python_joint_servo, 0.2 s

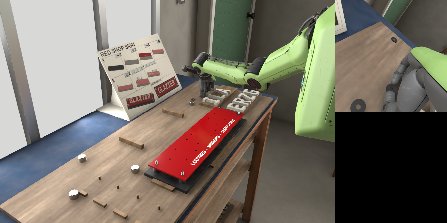R joints 32 42 47 -74 71, 483 -648 17, 0 0 -100, -5 -100 0, 7, tips 18 31 107, 18 61 108, 7 44 69, -10 40 61. Torso joints 739. Base. Camera 185 599 579, 32 -83 -45, -93 -36 1
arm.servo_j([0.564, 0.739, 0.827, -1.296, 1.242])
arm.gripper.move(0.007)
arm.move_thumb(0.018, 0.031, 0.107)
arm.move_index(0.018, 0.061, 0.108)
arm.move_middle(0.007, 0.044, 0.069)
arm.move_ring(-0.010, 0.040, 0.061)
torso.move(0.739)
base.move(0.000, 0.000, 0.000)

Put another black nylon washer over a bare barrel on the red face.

arm.servo_j([0.587, 0.764, 0.906, -1.432, 1.272])
arm.gripper.move(0.000)
arm.move_thumb(0.018, 0.037, 0.104)
arm.move_index(0.019, 0.055, 0.105)
arm.move_middle(0.007, 0.044, 0.067)
arm.move_ring(-0.010, 0.040, 0.060)
